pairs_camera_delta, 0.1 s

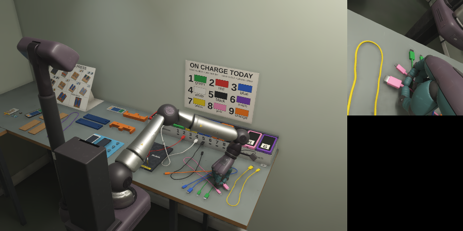R 226 320 1399, -1 87 50, -78 31 -54, 0, tips 18 40 106, 19 55 108, 6 43 69, -10 41 62, -21 39 56. Base. Camera 1802, 0 -87 -49

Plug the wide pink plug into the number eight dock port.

position x=+1 y=-20 z=-15 rotation rx=+0.0 ry=-0.6 rz=-0.5 thumb thumb_x=+1 thumb_y=+3 thumb_z=-2 index index_x=+0 index_y=-2 index_z=-2 middle middle_x=+0 middle_y=+0 middle_z=+1 ring ring_x=+0 ring_y=+0 ring_z=+0 little little_x=+0 little_y=+1 little_z=-1 | base forward=+0 left=+0 turn_left=+0.0
